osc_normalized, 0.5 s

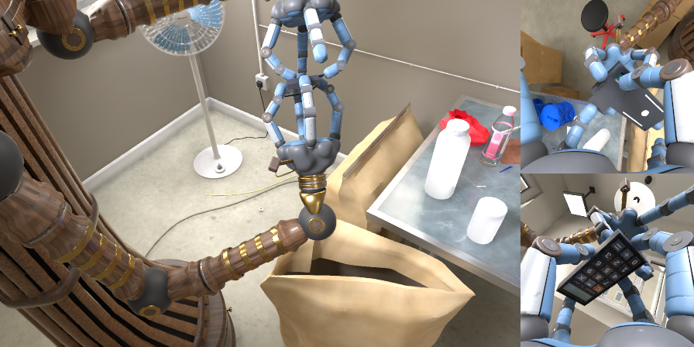R 622 -22 497, 0 61 79, 100 0 0, 55, tips 0 -39 177, 58 1 178, 0 36 179, -96 1 180. L 639 -37 529, -4 -59 -80, -100 2 4, 53, tips 0 36 167, 146 0 157, 0 -37 166, -146 0 158. Camera 534 -713 933, -2 72 -69, 99 -7 -11

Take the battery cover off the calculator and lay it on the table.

[0.000, 0.000, 0.000, 0.000, 0.000, 0.000, 0.59, 0.000, 0.000, 0.000, 0.000, 0.000, 0.000, 0.000, 0.000, 0.000, -0.001, 0.010, 0.000, -0.002, -0.001, -0.001, 0.000, 0.000, 0.000, 0.56, 0.000, -0.040, -0.030, 0.000, 0.000, 0.000, 0.000, 0.032, -0.018, 0.000, 0.000, 0.000]
